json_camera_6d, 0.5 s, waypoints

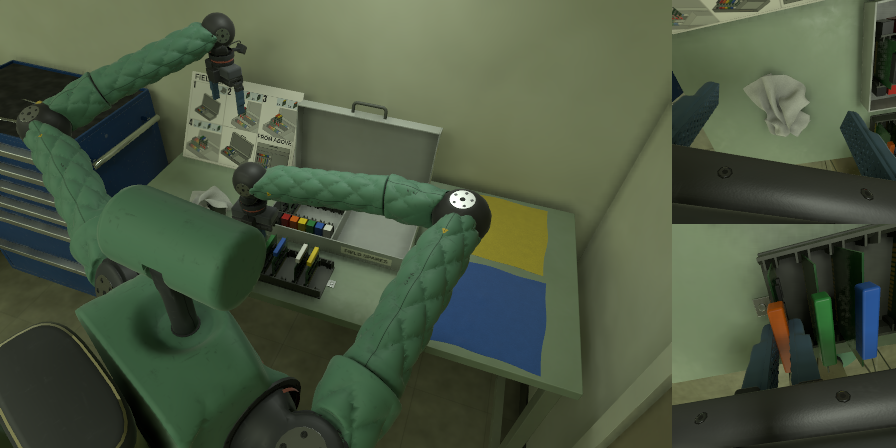R -212 47 1255, -3 73 68, 94 25 -22, 11. L -319 -361 1365, -3 73 68, 72 49 -49, 110. Base. Camera 1835, 3 -73 -68
{"right": {"position": [-0.212, 0.047, 1.255], "rotation": [0.330, -0.635, 0.698, 0.943, 0.248, -0.220], "gripper": 0.011}, "left": {"position": [-0.319, -0.361, 1.365], "rotation": [0.688, -0.477, 0.547, 0.725, 0.485, -0.489], "gripper": 0.110}, "base": [0.000, 0.000, 0.000]}

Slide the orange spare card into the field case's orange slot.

{"right": {"position": [-0.211, 0.027, 1.237], "rotation": [0.329, -0.636, 0.698, 0.944, 0.247, -0.220], "gripper": 0.000}, "left": {"position": [-0.319, -0.361, 1.364], "rotation": [0.688, -0.477, 0.546, 0.725, 0.486, -0.488], "gripper": 0.110}, "base": [0.000, 0.000, 0.000]}
